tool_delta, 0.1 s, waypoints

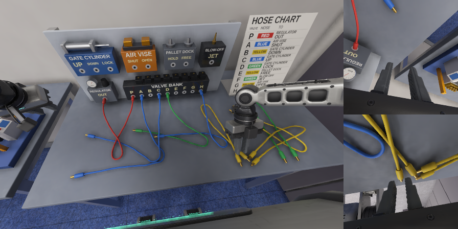R 259 462 193, 10 86 -49, 98 0 20, 18. L -427 335 285, -22 87 44, -89 0 -45, 30. Base. Head -7 52. Camera 513, 0 79 62, 100 0 0

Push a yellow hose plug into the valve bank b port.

R496501520504499506500 L499499500500500501500 B501500500 E500499
